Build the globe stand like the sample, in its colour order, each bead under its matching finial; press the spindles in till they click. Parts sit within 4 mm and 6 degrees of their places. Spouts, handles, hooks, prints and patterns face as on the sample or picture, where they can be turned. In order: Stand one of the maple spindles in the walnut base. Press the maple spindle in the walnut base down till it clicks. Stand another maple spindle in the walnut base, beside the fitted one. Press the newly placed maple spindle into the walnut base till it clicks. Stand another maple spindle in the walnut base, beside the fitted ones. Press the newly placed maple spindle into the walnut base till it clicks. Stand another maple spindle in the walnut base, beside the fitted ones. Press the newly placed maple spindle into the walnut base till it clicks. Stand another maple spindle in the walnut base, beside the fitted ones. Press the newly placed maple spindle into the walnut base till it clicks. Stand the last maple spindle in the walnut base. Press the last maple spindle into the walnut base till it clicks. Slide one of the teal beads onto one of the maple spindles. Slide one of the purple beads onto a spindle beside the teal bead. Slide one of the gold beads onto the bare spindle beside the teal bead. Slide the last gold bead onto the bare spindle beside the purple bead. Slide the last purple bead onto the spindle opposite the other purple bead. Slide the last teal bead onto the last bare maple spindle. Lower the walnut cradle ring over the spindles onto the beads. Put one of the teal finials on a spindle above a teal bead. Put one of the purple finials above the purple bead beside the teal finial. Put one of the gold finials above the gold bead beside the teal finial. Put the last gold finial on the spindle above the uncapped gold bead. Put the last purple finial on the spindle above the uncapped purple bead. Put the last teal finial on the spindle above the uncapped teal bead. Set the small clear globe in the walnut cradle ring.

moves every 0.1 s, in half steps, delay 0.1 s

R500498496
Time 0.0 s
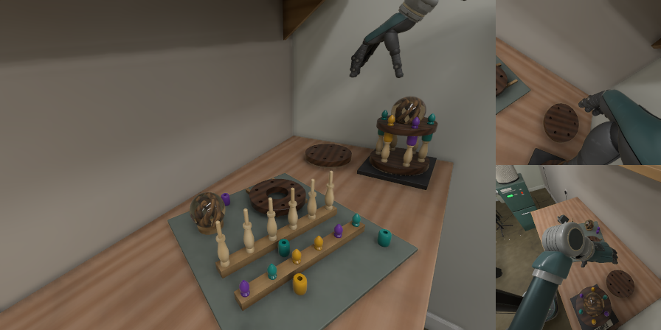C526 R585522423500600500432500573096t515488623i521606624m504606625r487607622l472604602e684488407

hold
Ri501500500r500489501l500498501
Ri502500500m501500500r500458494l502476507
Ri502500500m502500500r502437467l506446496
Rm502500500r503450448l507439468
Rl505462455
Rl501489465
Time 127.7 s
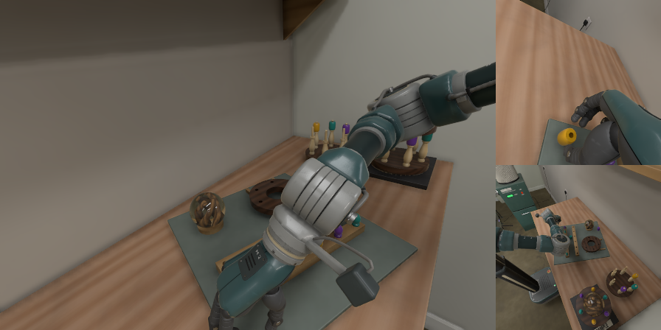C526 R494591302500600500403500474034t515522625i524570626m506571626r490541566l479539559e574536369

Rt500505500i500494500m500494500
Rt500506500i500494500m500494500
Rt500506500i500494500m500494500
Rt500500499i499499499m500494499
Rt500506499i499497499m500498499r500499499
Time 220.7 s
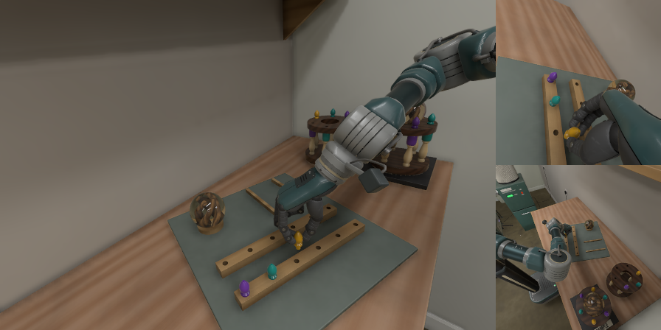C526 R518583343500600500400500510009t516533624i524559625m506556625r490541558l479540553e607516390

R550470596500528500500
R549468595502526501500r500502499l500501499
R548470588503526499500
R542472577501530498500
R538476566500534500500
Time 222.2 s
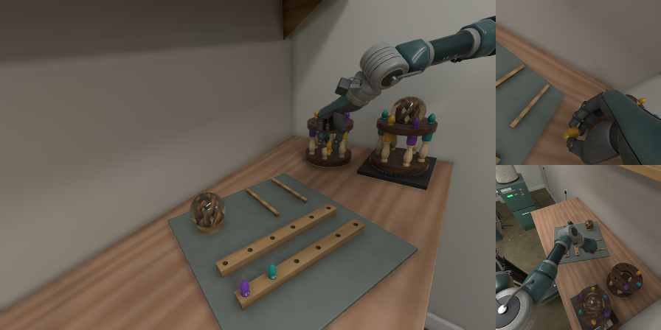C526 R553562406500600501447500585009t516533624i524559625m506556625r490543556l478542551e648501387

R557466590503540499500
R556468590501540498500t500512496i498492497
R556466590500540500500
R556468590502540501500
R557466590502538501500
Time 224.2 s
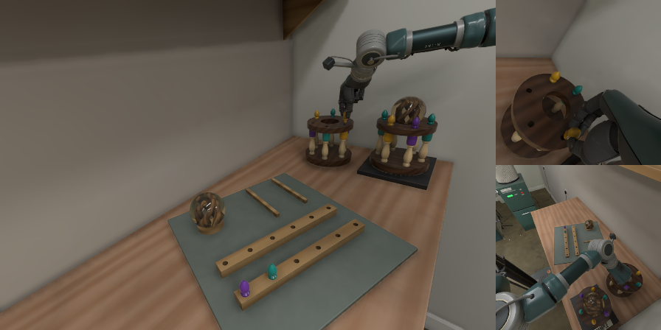C526 R579557450502600501509499600009t515533624i524559625m506556625r490543556l478542551e650499386

R501512498
R502514496t502513496i498491497
R502516496t502516495m500494497
Rt502518494i498490496m500493496
Ri498489496m500492497
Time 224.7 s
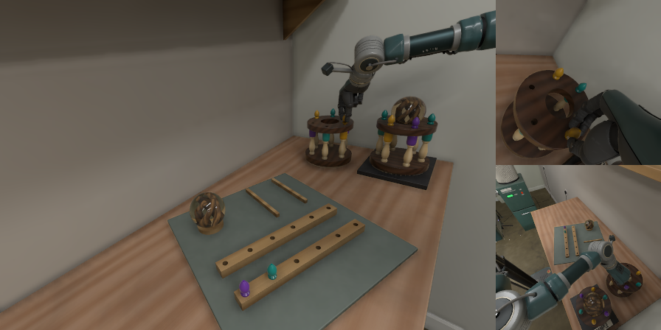C526 R579560450502600501509499600009t515533624i524559625m506556625r490543556l478542551e649499387

hold
Rm500493497
R502506496
R501510498
R501514498
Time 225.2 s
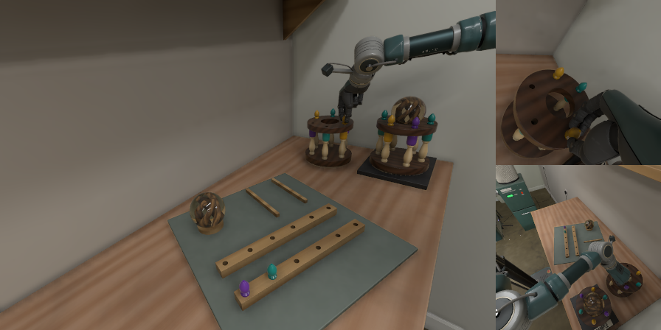C526 R579560451502600501509499600009t515533624i524559625m506556625r490543556l478542551e649499387

R502516496
R502518496
R501522498
R501524498
Rt502519493i498492497m500492496
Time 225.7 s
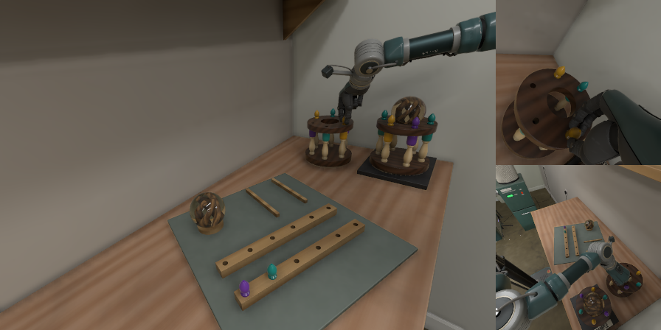C526 R578561451501600502509498600008t515533624i524558625m506555625r490543556l478542551e649500387

hold
hold
R502520496
Rt502515496i499494498m499494498
R502516496t500505499i500498500m500498500
R501514498t500499500i500501500m500501500
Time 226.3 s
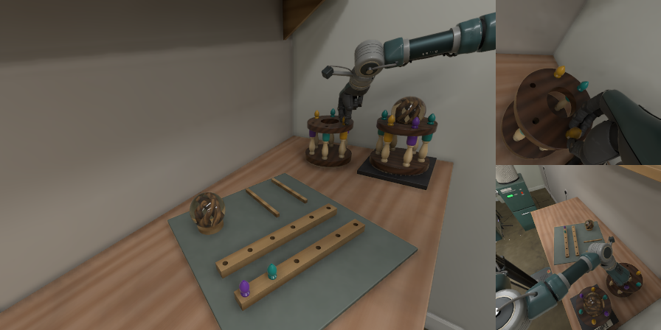C526 R579562451501600502509498600009t515532624i524558625m506555624r490543556l478542551e649500387

R499504497t500499500
R499496497t500498500i500502500m500503500
R500478496t500497500i500502500m500503500
R499456493t500494500i500506500m500508500r500499501l500499501
R492430483t501488500i500512500m500515501r500499502
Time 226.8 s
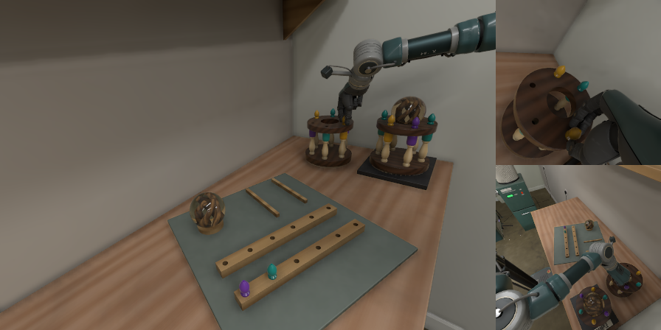C526 R578560451502600501509499600016t514529624i524561625m506558624r490543556l478542551e649500387

R485422471500498500500t501491500r500498506l501498505
R475440460500488500500t500495500m500509501r500499504l501499504
R465472447500478500500r500497504l501498504
R453500430500470500500r500499505l500500504
R442516416500464500500l500500504
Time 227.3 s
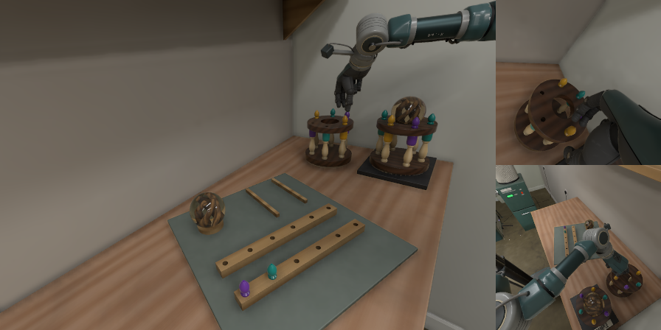C526 R573548442502600501499499600038t515520624i524572625m506573625r490540562l479539556e650498386

R436524404500462500500i500501500l500500502
R435528402498462499500
R434528399497462501500r500500501l501500500
R433528401497462501500e478502510
R431528400499462502500
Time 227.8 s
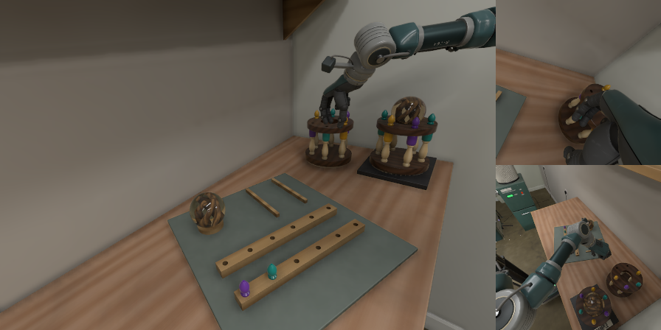C526 R557554419502600501467499594039t515520624i524573625m506573625r490540566l479539559e648499387

R433526401500462500500
R434528399500462500500
R433526401500462500500
R433526401497462501500
R433528401497462501500
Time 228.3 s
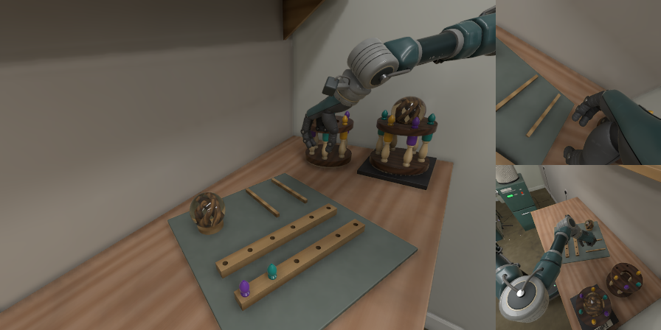C526 R540561395501600502438499578039t515520624i524573625m506573625r490540566l479539559e638502390

R434528399499464502500e434514509
R432526398499464502500
R433526401500462500500
R433528401500462500500
R433528401500462500500
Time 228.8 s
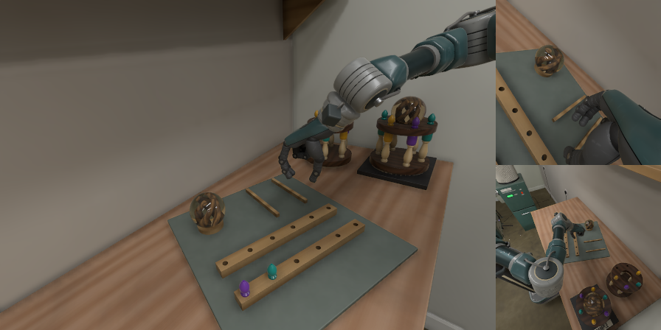C526 R524568370501600501416500554039t515520624i524573625m506573625r490540566l479539559e620506392

R434526399497462501500
R434526399499462502500
R435526402499464502500
R433528401499464502500
R433526401499462502500
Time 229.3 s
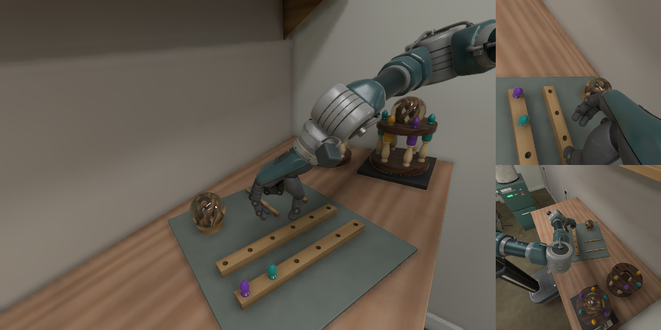C526 R507575346500600501403500525039t515520624i524573625m506573625r490540566l479539559e599513389

R435526402500462500500
R440524406500466500500
R450520422499472502500
R463514441499480502500
R481508469499488502500
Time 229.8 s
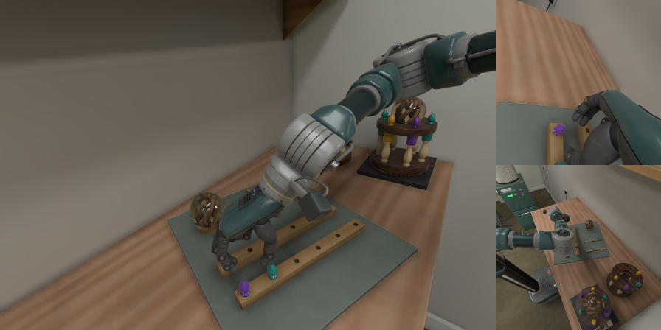C526 R492581324500600500400500496039t515520624i524573625m506573625r490540566l479539559e578518380

hold
hold
hold
hold
R498518499t500504500i500496500m500495500
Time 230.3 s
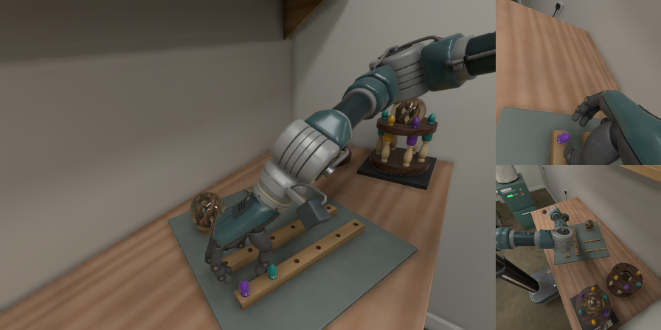C526 R491582321500600500400500492039t515520624i524573625m506573625r490540566l479539559e576518378

R499536502
R500546500t500504500m500495500
R501540498t500503500i500497500m500495500
R501526498t500503500i500497500m500495500
Rt500503500i500496500m500495500
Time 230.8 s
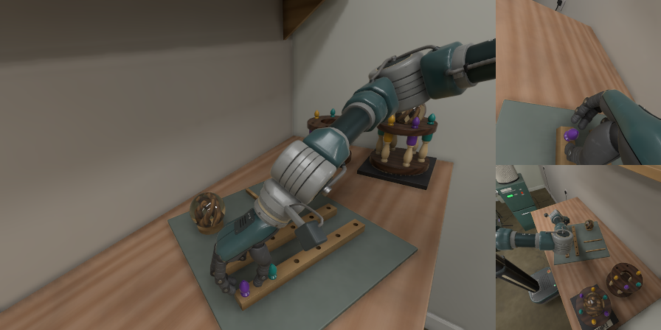C526 R491591322500600500400500492028t515525624i524569625m506566625r490540566l479539559e576522377

Rt500503500i500497500m500495500
Rt500503500i500496500m500495500
Rt500503500m500495500
Rt500503500i500496500m500495500
Rt500504500i500496500m500495500
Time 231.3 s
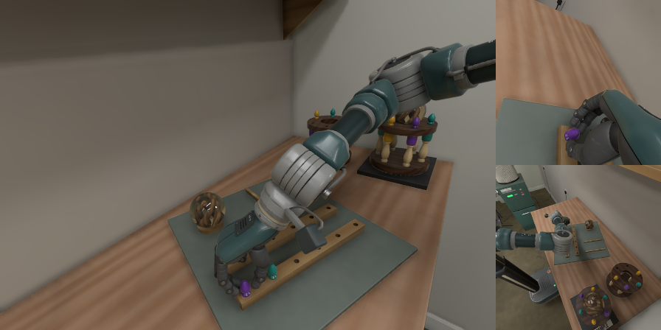C526 R491591322500600500400500492017t515529624i524563625m506558625r490540566l479539559e576523377

Rt500504500m500495500
Rt500499500i500496500m500500499
Ri500496500
Ri500496500m500501499
R502492496t500506499i499500500m500497500
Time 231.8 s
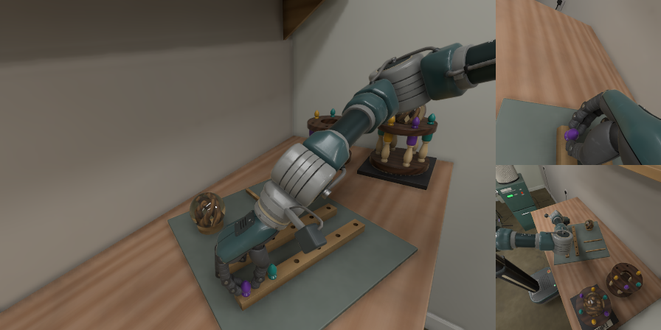C526 R490591322500600500400500492014t515529624i524558625m506556625r490540566l479539559e576523377

R502480496t501514496i499497498m499494498r500500497l500500498
R502468501t501513497
R505462509t501513497i499494498m500494497r500500497l501500497
R513462528502508501500t501512497i498493498m500493497r500500497
R527468552500520500500t501512496i498492497r500500497l501501498
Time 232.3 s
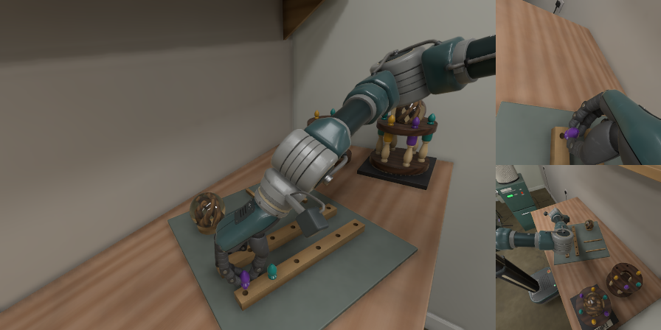C526 R491585323500600500400500493010t515533624i524559625m506555625r490540563l479539557e577520378

R537474577500532500500t501513496r500500497l500500498
R544476591498536499500r500500497l500500498
R547474599500536500500e571476533
R547472599500536500500r500501497l500501498e572470531
R547474599500536500500t500514496e572476525
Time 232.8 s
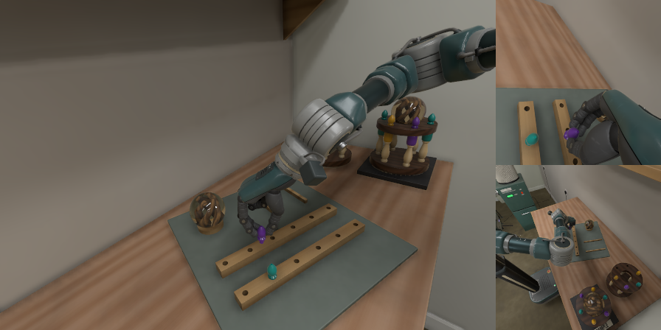C526 R501578345499600500402499520009t516532624i523559625m506554625r490540559l479539554e591516386

R547474599498536499500m500493497l500501498
R549474600499536497500t500515495i499492497r499501499
R549472600501536498500
R549472600500536500500
R547472599500536500500m499492496r500502499l500501499
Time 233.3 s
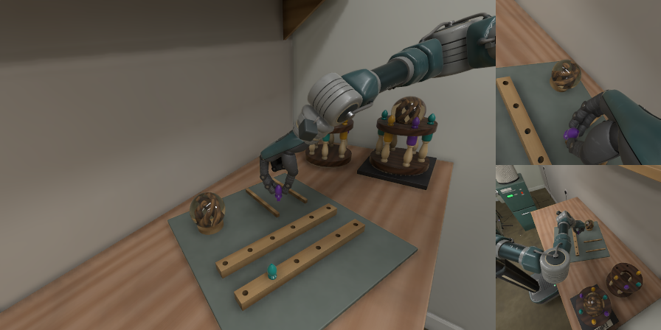C526 R513572370499600499413500550009t515532624i524559625m507555625r490541557l479541551e609510391

R548472601500538500500
R546472601500536500500
R549472600500536500500
R550472598498536499500
R549472600498536499500
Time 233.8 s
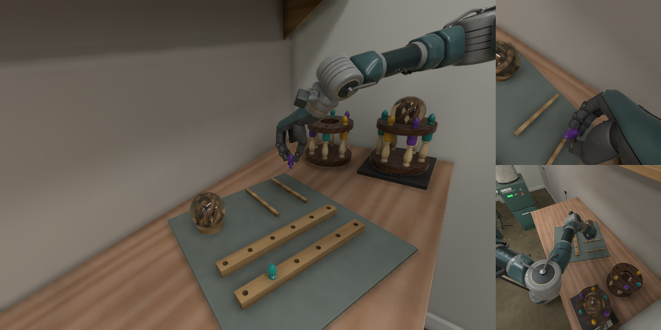C526 R525565396498600498433500574009t515533624i524559625m507555625r490543556l478542551e623506392

R546472601500536500500
R547472599501536498500
R547470599500538500500e521482498
R549472600500538500500
R549472600500536500500
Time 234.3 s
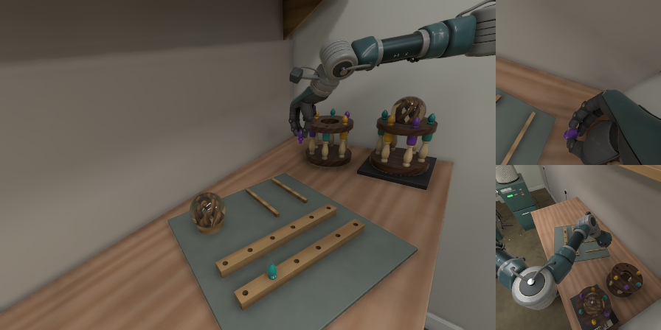C526 R536558422497600497460501592009t515533624i524559625m507555625r490543556l478542551e630502392

R548472597500536500500
R547470599500536500500
R550472598501536498500t501515495i498491497m499491495
R550472598501536498500t501516495
R543478588500534500500t501518494i498490497m499490495
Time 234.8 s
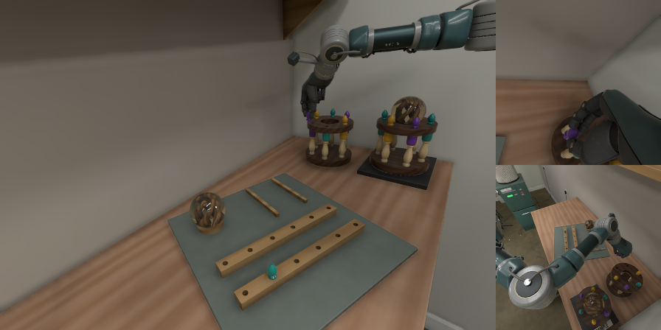C526 R548551448497600497490502599009t515533624i524559625m506554625r490543556l478542551e630500392

R534490569500530500500m499491495
R523510546500520500500
R514530526503510499500
R508534512
R504520502
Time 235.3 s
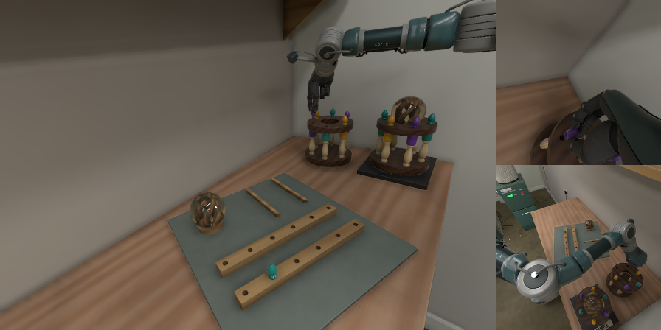C526 R555553462497600498509503600008t515533624i524559625m506553624r490543556l478542551e625500393

hold
hold
Rt501517494i498489496m500493497
hold
hold
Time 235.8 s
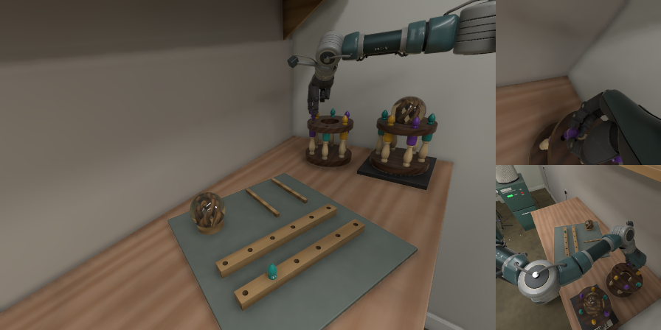C526 R555555463497600498509502600008t515533624i524559625m506553624r490543556l478542551e625501392

R500496496
hold
hold
hold
R503506495501500503500
R503514495503500503500
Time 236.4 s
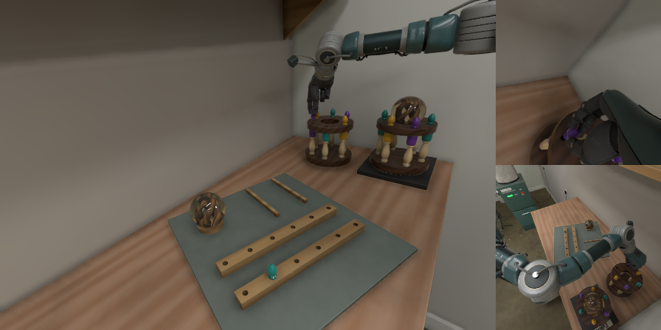C526 R555555463497600498509502600008t515533624i525559625m506553624r490543556l478542551e625501392

R504516495
R503512497
R502512496
R502514496
hold
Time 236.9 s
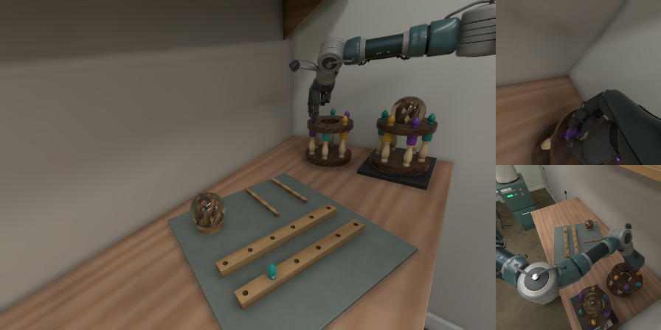C526 R555558462495600499508501600008t515533624i525559625m506553624r490543556l478542551e626502392

hold
Ri497488495
hold
hold
R500504496
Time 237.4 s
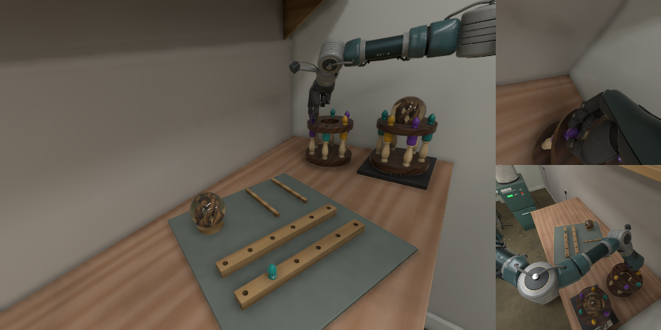C526 R555559462495600499509501600008t515533624i525558625m506553624r490543556l478542551e626503392

hold
hold
hold
R502508496
R502514496
R502516496
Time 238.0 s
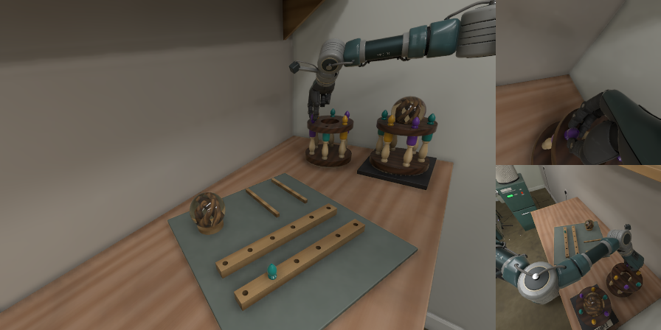C526 R555559462495600499509501600008t515533624i524558625m506553624r490543556l478542551e626503392

R501518498
R501518498
R502520496
hold
Rt502518495m500495498
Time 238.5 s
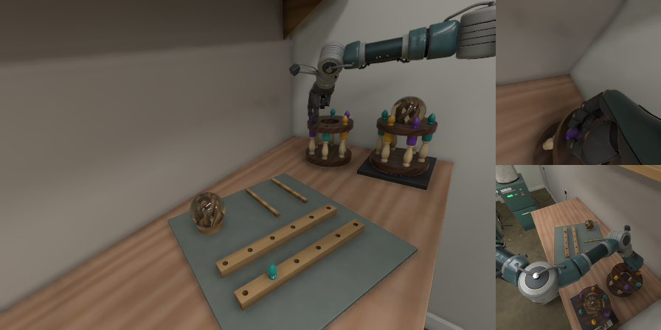C526 R555561463495600500508501600007t515533624i524558625m506552624r490543556l478542551e625503392

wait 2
Rt501509497i498495498m500498499
R500512496t500500499i500500501m499500500
R500508496t500499499i500501500m500501500
R500496496t500499500i500501500m500502501
R501474494t501499500i500502499m500503500
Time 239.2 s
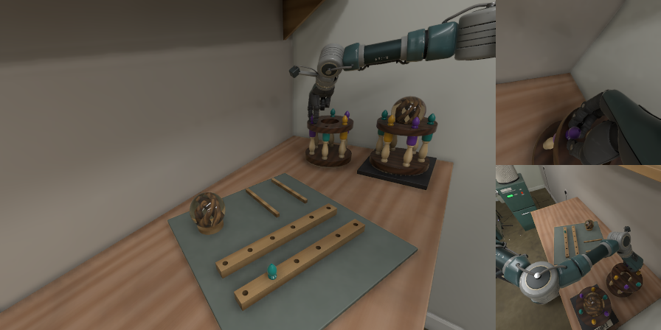C526 R555562463495600499509501600010t514530624i524558625m505552623r490543556l478542551e625504392

R500450491t501498500i500503500m500504500
R495428482t501492500i500509500m500514501r500499504l500499503
R490422469500498500500t500490501i500512501m501517502
R483444455500490500500t500493500m501514501r500498507l501498506
R478474442500478500500t500497500i500505500l500499503
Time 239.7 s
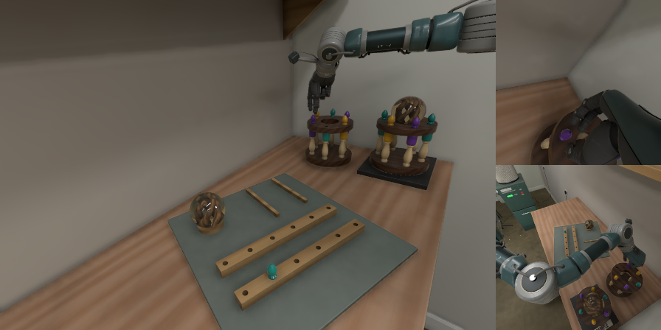C526 R554550460495600499508501600028t515523624i524568625m506566625r490542559l478541553e627500392

R471502425500468500500m500503500r500501503e526496496
R465516409501462498500r500500502l500500502e528496496
R460526396501460498500i499501500r500500502
R458530390500460500500
R457530388500460500500r500499501l501500502
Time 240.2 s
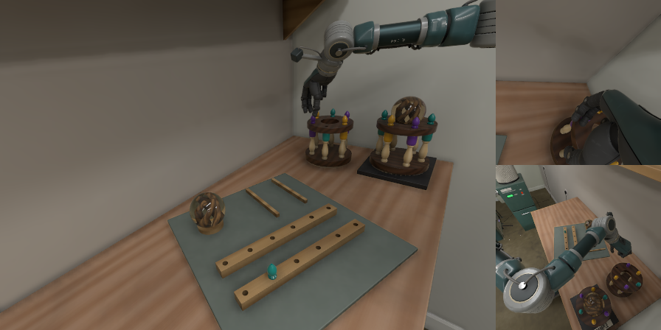C526 R547550441496600499482500598038t515520624i524573625m506573625r490541565l478539557e633499392

R457530388500460500500r500499501
R457530388500460500500
R457530388500460500500
R457530388501460498500
R456530390501460498500
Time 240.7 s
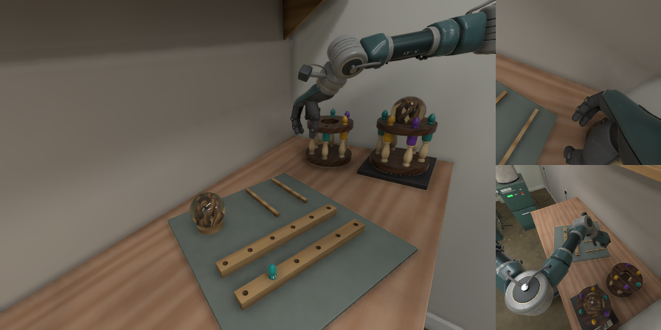C526 R536558414497600499449500586038t515520624i523573625m506573625r490540566l479539559e633502391

R455530387500460500500
R457530388500460500500
R457530388500460500500e459512503
R457530388500460500500
R457530388500462500500
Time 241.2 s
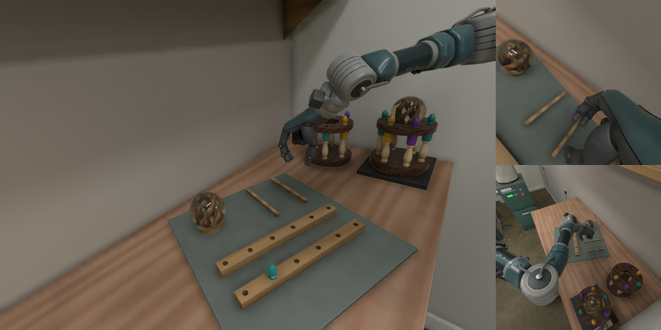C526 R525566386499600499423500564038t515520624i523573625m506573625r490540566l479539559e625506392

R457532388500462500500
R456530390502460501500
R457530388502460501500
R459530389500460500500
R459530389500460500500e425518485
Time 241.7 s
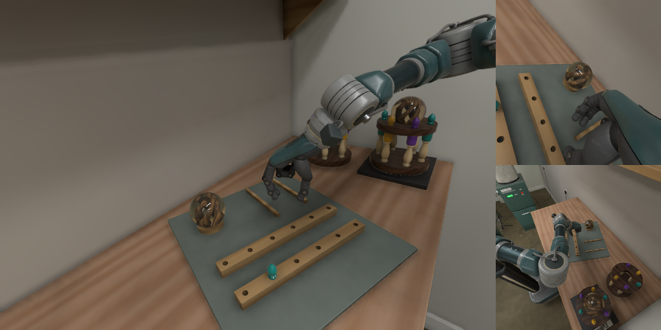C526 R515574359499600499406499534038t515520624i523573625m506573625r490540566l479539559e610511391

R457528392501462498500
R460526396502464501500
R467522414500470500500
R477518435500476500500
R488508464
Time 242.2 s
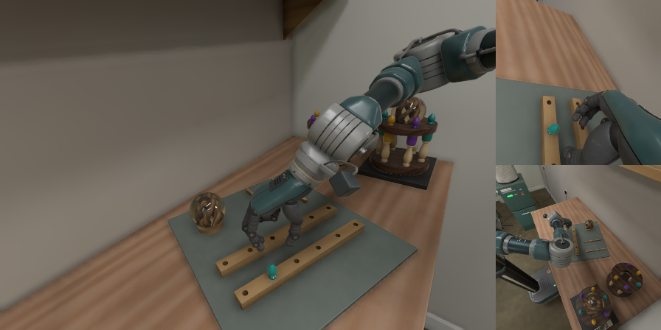C526 R505581333500600500400500503038t515520624i523573625m506573625r490540566l479539559e591516386

hold
hold
hold
hold
hold
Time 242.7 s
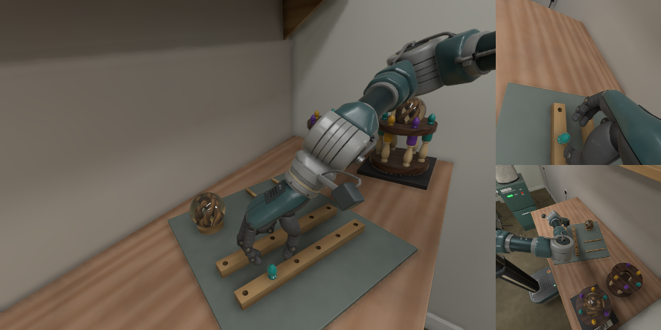C526 R503582329500600500400500497038t515520624i523573625m506573625r490540566l479539559e588517385

R499500497
hold
R501502498
hold
R501500498
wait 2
R501516498t500504500i500496500m500495500
R500534500501498503500
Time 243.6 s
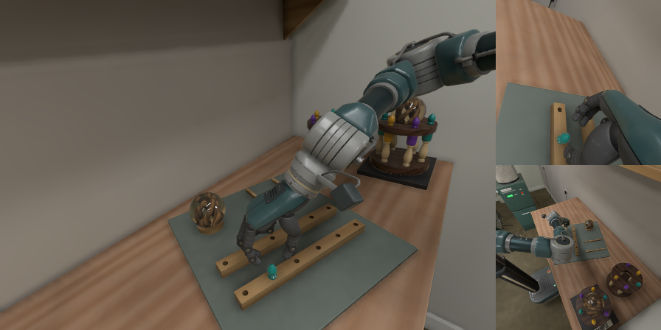C526 R503582329500600500400500497038t515520624i523573625m506573625r490540566l479539559e588517385

R500546500t500504500i500496500m500495500
R500542500t500503500i500496500m500495500
R501526498t500503500i500496500m500495500
R502510496t500503500i500496500m500495500
Rt500503500i500496500m500495500
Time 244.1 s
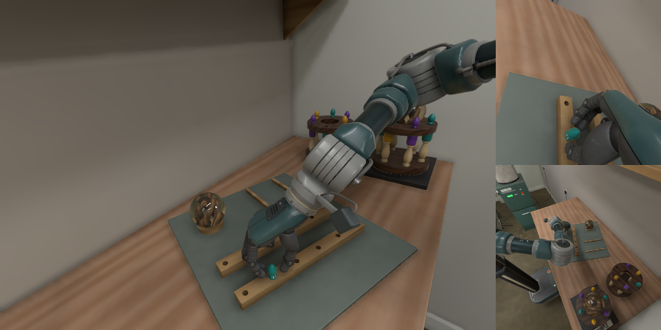C526 R503591330499600500400499497024t515526624i523566625m506564625r490540566l479539559e589522383

Rt500504500i500496500m500495500
Ri500496500m500495500
Rt500504500i500496500m500495500
Rt500504500i500496500m500495500
Rt500499500i500496500m500500499
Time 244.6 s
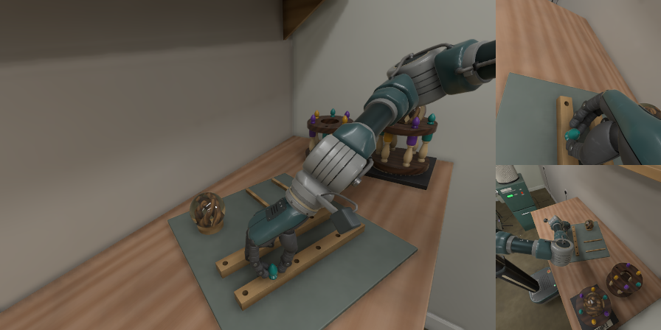C526 R503591330499600500400499497014t515530624i523560625m506558626r490540566l479539559e589522383

Ri500495500m500501499
Rt500504499i500499500m500497499
Rt501513497i499497498m499493498r500500498l500500499
R501494498t501512497i499498498r500500497l500500497
R501480498t501512497i499496498
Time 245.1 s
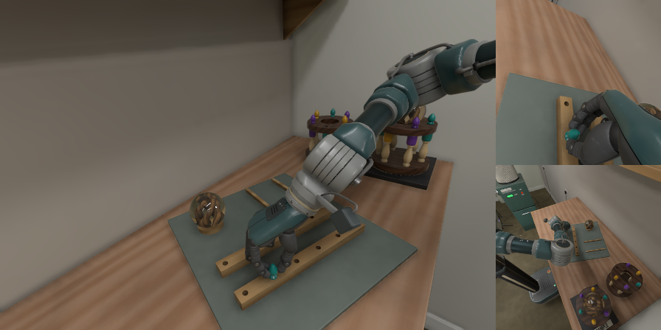C526 R503591329499600500400499497011t515531624i523558625m506556625r490540565l479539559e589522383

R502466501t501513496i499494498m500493497r500500497l501500497
R505460509t500514496r500500497
R516464527501510498500l501501498
R528470550498524499500t500513496m500492497r500500497l500500498
R539474573498534499500l500500498
